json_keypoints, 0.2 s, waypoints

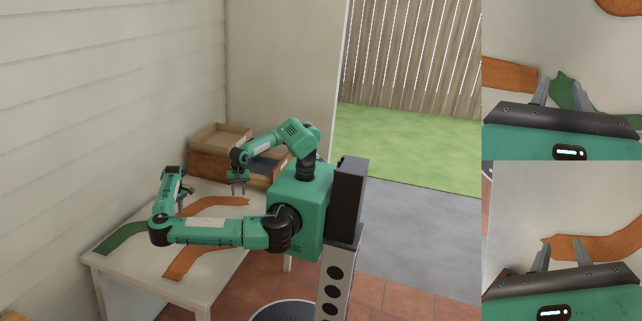R 441 -219 89, 0 0 -100, 82 57 0, 42. L 629 56 78, 0 0 -100, 18 98 0, 42. Base. Camera -262 1246 1067, 38 -81 -44, -90 -43 1
{"right": {"points": [441.5, -219.7, 208.8, 415.8, -236.7, 88.8, 466.5, -201.6, 88.8]}, "left": {"points": [629.2, 55.2, 198.2, 634.4, 86.0, 78.3, 623.4, 25.2, 78.1]}, "base": [0.0, 0.0, 0.000]}

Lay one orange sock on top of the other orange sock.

{"right": {"points": [432.6, -256.7, 190.3, 405.3, -270.7, 70.3, 460.3, -242.9, 70.4]}, "left": {"points": [647.0, 11.6, 186.0, 653.3, 41.5, 65.9, 641.5, -19.1, 66.1]}, "base": [0.1, 0.0, 0.000]}
